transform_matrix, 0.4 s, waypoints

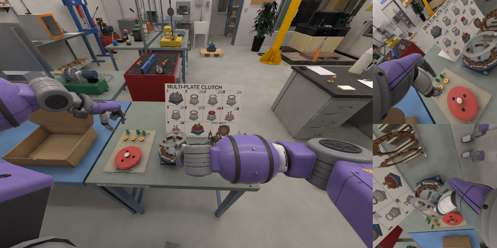R 373 128 1012, 71 66 -25, -17 -18 -97, 0, tips 15 41 124, 23 53 124, 6 52 125, -10 43 55. L 368 381 1072, 0 0 -100, -98 22 0, 22, tips 15 -21 125, 15 -72 126, 6 -43 74, -10 -40 66. Base. Head 14 45. Camera 83 19 1437, 69 17 -70, 24 -97 0
right matrix: 0.683 -0.170 0.711 0.373 -0.731 -0.179 0.659 0.128 0.015 -0.969 -0.247 1.012; gripper: 0.000; thumb: 0.015 0.041 0.124; index: 0.023 0.053 0.124; middle: 0.006 0.052 0.125; ring: -0.010 0.043 0.055
left matrix: -0.221 -0.975 -0.004 0.368 -0.975 0.221 0.004 0.381 -0.003 0.004 -1.000 1.072; gripper: 0.022; thumb: 0.015 -0.021 0.125; index: 0.015 -0.072 0.126; middle: 0.006 -0.043 0.074; ring: -0.010 -0.040 0.066
base: 0.000 0.000 0.000
head: 0.240 0.779

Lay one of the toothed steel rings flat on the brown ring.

right matrix: 0.706 -0.149 0.692 0.374 -0.707 -0.208 0.676 0.128 0.043 -0.967 -0.252 0.976; thumb: 0.016 0.069 0.110; index: 0.021 0.042 0.120; middle: 0.005 0.037 0.116; ring: -0.010 0.043 0.056
left matrix: -0.221 -0.975 -0.004 0.368 -0.975 0.221 0.004 0.381 -0.003 0.004 -1.000 1.073; gripper: 0.021; thumb: 0.015 -0.021 0.124; index: 0.016 -0.073 0.125
